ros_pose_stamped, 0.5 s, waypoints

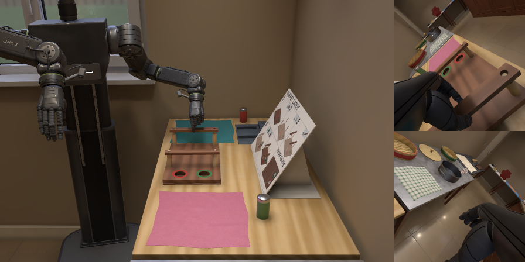R 571 13 328, 0 0 -100, 100 0 0, 81, tips 13 -10 103, 18 89 104, 3 90 105, -11 90 102, -24 88 86. L 88 453 99, 2 0 -100, -98 21 -2, 12, tips 13 -21 104, 12 -55 106, 6 -37 53, -9 -35 48, -18 -35 44. Base. Camera 1558 217 700, -91 15 -38, 18 98 -2
right_pose: {position: {x: 0.5706, y: 0.0132, z: 0.3279}, orientation: {x: -0.707, y: -0.707, z: 0.002, w: 0.000}}
right_gripper: {position: 0.0806}
right_thumb: {thumb_x: 0.0125, thumb_y: -0.0103, thumb_z: 0.1033}
right_index: {index_x: 0.0177, index_y: 0.0890, index_z: 0.1043}
right_middle: {middle_x: 0.0033, middle_y: 0.0896, middle_z: 0.1053}
right_ring: {ring_x: -0.0105, ring_y: 0.0899, ring_z: 0.1022}
right_little: {little_x: -0.0237, little_y: 0.0878, little_z: 0.0858}
left_pose: {position: {x: 0.0879, y: 0.4527, z: 0.0995}, orientation: {x: -0.627, y: 0.779, z: -0.005, w: 0.007}}
left_gripper: {position: 0.0121}
left_thumb: {thumb_x: 0.0127, thumb_y: -0.0214, thumb_z: 0.1042}
left_index: {index_x: 0.0125, index_y: -0.0549, index_z: 0.1055}
left_middle: {middle_x: 0.0056, middle_y: -0.0375, middle_z: 0.0532}
left_ring: {ring_x: -0.0087, ring_y: -0.0348, ring_z: 0.0478}
left_little: {little_x: -0.0181, little_y: -0.0346, little_z: 0.0437}
base: {forward: 0.0000, left: 0.0000, turn_left: 0.000}

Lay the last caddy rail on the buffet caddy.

right_pose: {position: {x: 0.5704, y: 0.0131, z: 0.3280}, orientation: {x: -0.707, y: -0.707, z: 0.001, w: 0.000}}
left_pose: {position: {x: 0.0878, y: 0.4529, z: 0.0852}, orientation: {x: -0.627, y: 0.779, z: -0.005, w: 0.007}}
left_gripper: {position: 0.0000}
left_thumb: {thumb_x: 0.0136, thumb_y: -0.0354, thumb_z: 0.1007}
left_index: {index_x: 0.0144, index_y: -0.0414, index_z: 0.1016}
left_ring: {ring_x: -0.0089, ring_y: -0.0349, ring_z: 0.0475}
left_little: {little_x: -0.0174, little_y: -0.0337, little_z: 0.0443}
